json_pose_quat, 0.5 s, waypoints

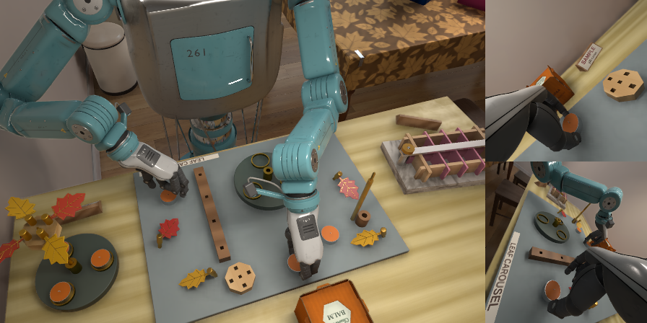R 399 -180 60, 0 0 -100, 58 81 0, 39, tips 15 10 125, 15 84 125, 6 44 75. L 632 40 29, 0 0 -100, -100 -1 0, 21, tips 15 -21 124, 15 -69 125, 6 -44 73. Base. Camera 874 -144 715, -60 17 -78, 29 96 -1
{"right": {"position": [0.399, -0.180, 0.060], "rotation": [0.000, -0.305, -0.952, 0.000], "gripper": 0.039, "thumb": [0.015, 0.010, 0.125], "index": [0.015, 0.084, 0.125], "middle": [0.006, 0.044, 0.075]}, "left": {"position": [0.632, 0.040, 0.029], "rotation": [0.000, 0.712, -0.703, 0.000], "gripper": 0.021, "thumb": [0.015, -0.021, 0.124], "index": [0.015, -0.069, 0.125], "middle": [0.006, -0.044, 0.073]}, "base": [0.000, 0.000, 0.000]}

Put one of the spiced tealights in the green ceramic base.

{"right": {"middle": [0.006, 0.043, 0.074]}, "left": {"position": [0.577, 0.030, 0.073], "gripper": 0.005, "thumb": [0.016, -0.032, 0.122], "index": [0.016, -0.060, 0.123], "middle": [0.006, -0.044, 0.067]}}
